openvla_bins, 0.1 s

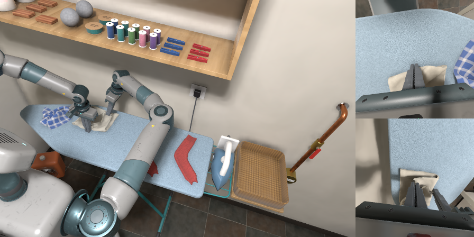R -393 -33 1225, -44 66 61, -22 58 -79, 3. L -494 61 1186, -15 67 73, -95 -29 8, 2. Base. Camera 1844, 11 -68 -72

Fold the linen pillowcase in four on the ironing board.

128 128 128 128 128 128 1 128 125 125 128 128 127 7 128 128 128
